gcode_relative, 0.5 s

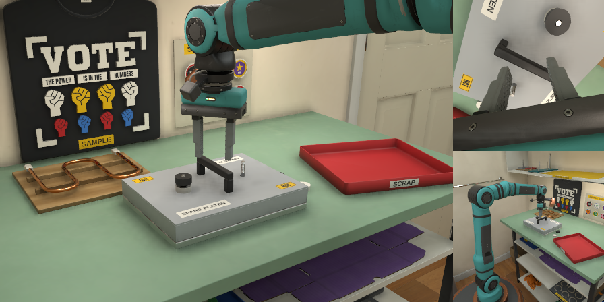R 671 115 115, 0 0 -100, 74 67 0, 47. Camera -69 590 432, 78 -53 -34, -56 -83 2

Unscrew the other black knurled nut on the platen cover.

G91 G1 X5.6 Y42.5 Z-8.5 A-0.1 B-0.1 C-13.0 S46.8
